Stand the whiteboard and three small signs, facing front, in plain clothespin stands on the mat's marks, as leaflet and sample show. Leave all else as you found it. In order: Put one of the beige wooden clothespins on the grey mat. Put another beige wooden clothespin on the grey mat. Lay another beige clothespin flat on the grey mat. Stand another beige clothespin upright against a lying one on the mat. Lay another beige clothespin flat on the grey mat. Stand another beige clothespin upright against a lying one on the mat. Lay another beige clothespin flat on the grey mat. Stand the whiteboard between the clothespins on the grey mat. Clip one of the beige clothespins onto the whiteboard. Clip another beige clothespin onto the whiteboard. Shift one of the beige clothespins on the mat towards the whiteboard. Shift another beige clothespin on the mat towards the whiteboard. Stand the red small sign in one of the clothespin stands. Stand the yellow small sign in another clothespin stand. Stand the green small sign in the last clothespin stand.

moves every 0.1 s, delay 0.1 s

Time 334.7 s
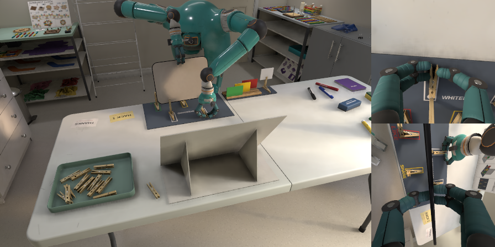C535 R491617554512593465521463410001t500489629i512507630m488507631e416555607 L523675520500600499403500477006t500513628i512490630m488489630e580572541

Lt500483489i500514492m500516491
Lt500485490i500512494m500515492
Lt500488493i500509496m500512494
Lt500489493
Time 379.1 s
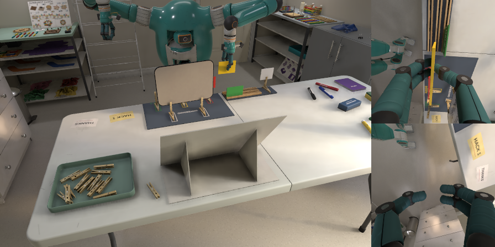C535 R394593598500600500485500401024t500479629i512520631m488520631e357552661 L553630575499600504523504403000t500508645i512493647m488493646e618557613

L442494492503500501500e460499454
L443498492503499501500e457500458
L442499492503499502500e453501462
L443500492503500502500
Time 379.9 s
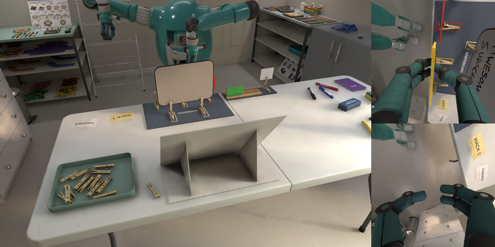C535 R394593598500600500485500401024t500479629i512520631m488520631e357552661 L503629568497599514523514404000t500508645i512493647m488493646e579558579

L470530496
L481526497
L489517498
L495509499
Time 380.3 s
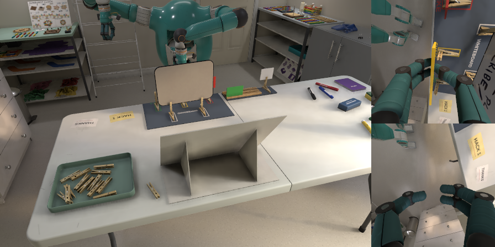C535 R394593598500600500485500401024t500479629i512520631m488520631e357552661 L490641566497599514523515404000t500508645i512493647m488493646e564567573

hold
hold
hold
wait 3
L502503498499500499500
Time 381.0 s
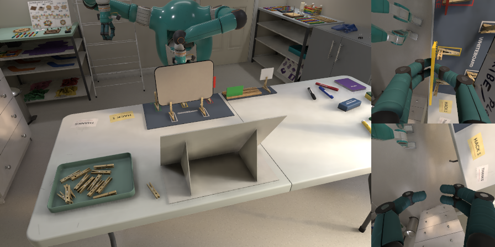C535 R394593598500600500485500401024t500479629i512520631m488520631e357552661 L490641566496599514523514404000t500508645i512493647m488493646e563567573

L503505496497500498500e498496500
L504506496496501498500
L503506496497501498500
L503506497
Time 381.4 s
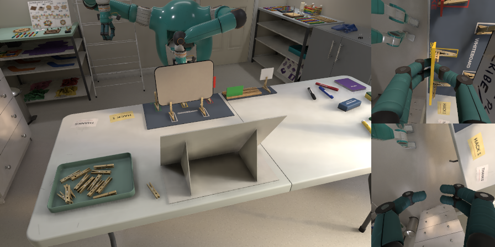C535 R394593598500600500485500401024t500479629i512520631m488520631e357552661 L492644565499600510523509403000t500508645i512493647m488493646e563566573

L501506499
L500503500499500500500
hold
L500500500
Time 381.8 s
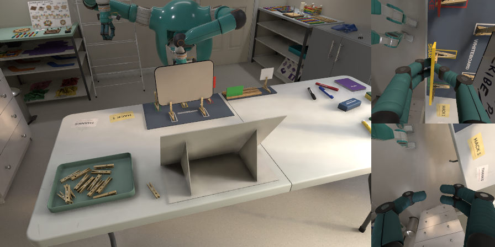C535 R394593598500600500485500401024t500479629i512520631m488520631e357552661 L492645564500600509523508403000t500508645i512493647m488493646e563567573

hold
L500501500
L500503500
L500506500501499499500
L500507500
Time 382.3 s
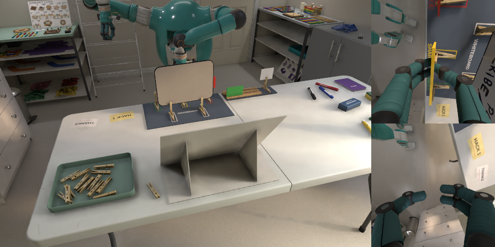C535 R394593598500600500485500401024t500479629i512520631m488520631e357552661 L492647564500600509523509403000t500508645i512493647m488493646e562568573

L500507500500499500500
L500507500500496500500
L501506500500495500500
L501505500500503500500t500472482i500526485m500523487
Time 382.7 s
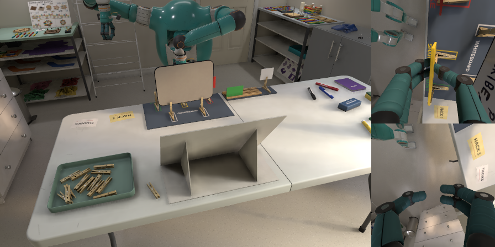C535 R394593598500600500485500401024t500479629i512520631m488520631e357552661 L492648564500600509528509404000t500507644i512493646m488492646e562568572

L500504500500510500500
L500504501500502500500
L501505501500492500500
L501505500500498500500
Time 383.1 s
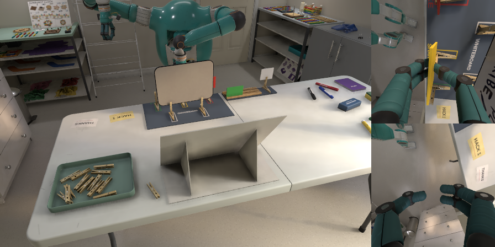C535 R394593598500600500485500401024t500479629i512520631m488520631e357552661 L492648564500600509526509404000t500507644i512493646m488492646e562569572

L500505500500508499500
L500505500501502499500
L501505500501492500500
L501505500500495500500t500473484m500524487
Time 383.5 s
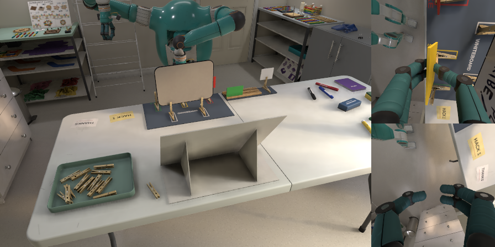C535 R394593598500600500485500401024t500479629i512520631m488520631e357552661 L491648564500600509524509403000t500507644i512493647m488492646e562569572

L501505501500503500500
hold
hold
hold
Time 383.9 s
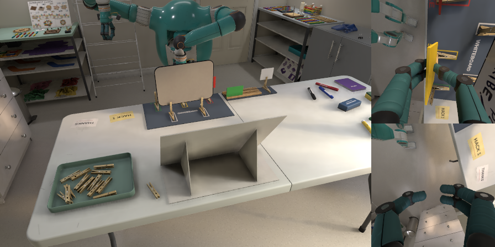C535 R394593598500600500485500401024t500479629i512520631m488520631e357552661 L492648564500600509524509403000t500507644i512493647m488492646e562569572

L501504500
hold
hold
hold
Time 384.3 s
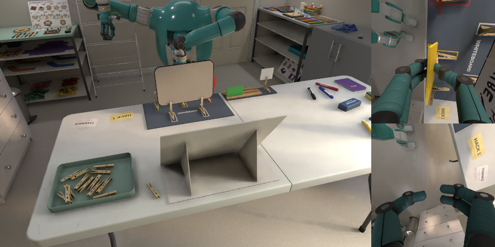C535 R394593598500600500485500401024t500479629i512520631m488520631e357552661 L492649564500600509524509403000t500507644i512493647m488492646e562569572

hold
hold
hold
hold
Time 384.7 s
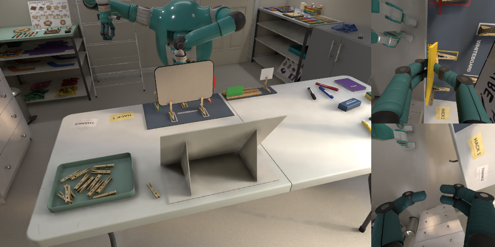C535 R394593598500600500485500401024t500479629i512520631m488520631e357552661 L492649564500600509524509403000t500507644i512493647m488492646e562569572

L500502499503500500500
L501502497506500501500
L501502497508499501500
L501502497508499501500
